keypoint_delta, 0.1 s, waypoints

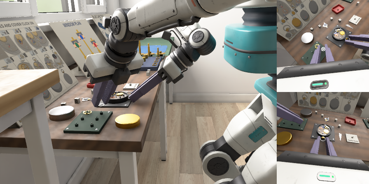R -26 253 749, -78 62 13, 16 0 99, 24. L -116 223 640, -38 77 52, 80 0 60, 18. Base. Camera 272, -2 31 95, 100 6 0

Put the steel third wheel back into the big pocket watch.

R499500501503500510499500490 L509480548495500496503500501 B500500500
